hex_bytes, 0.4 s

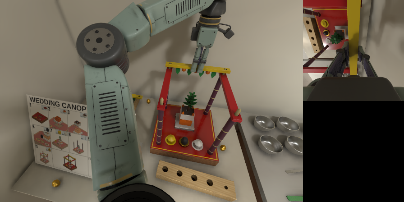R 182 269 478, -1 100 0, 20 1 98, 23. Base. Head -14 44. Camera 1346, 0 70 72, 100 0 0

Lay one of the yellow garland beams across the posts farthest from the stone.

803801873800800800E09800800800800800
